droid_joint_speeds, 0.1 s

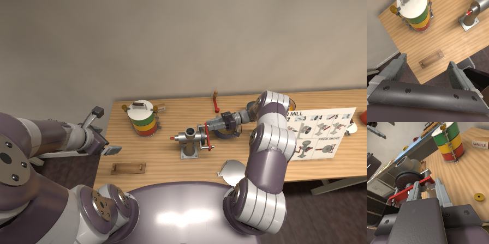R joints 24 71 15 69 -122 -92 45, 457 -160 172, -11 97 -20, 92 2 -39, 35. L joints 33 -15 10 147 45 28 64, 302 258 341, 42 -12 -90, -65 -73 -21, 94. Torso joints 898. Base. Head -3 56. Camera 15 -4 862, 56 -3 -83, -5 -100 0

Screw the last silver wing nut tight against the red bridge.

[0.00, -0.04, 0.01, 0.03, 0.01, 0.00, -0.04, 0.74, 0.01, 0.00, 0.00, 0.00, 0.00, 0.00, -0.01, 0.00, 0.000, 0.000, 0.000, 0.00, 0.00, 0.00]
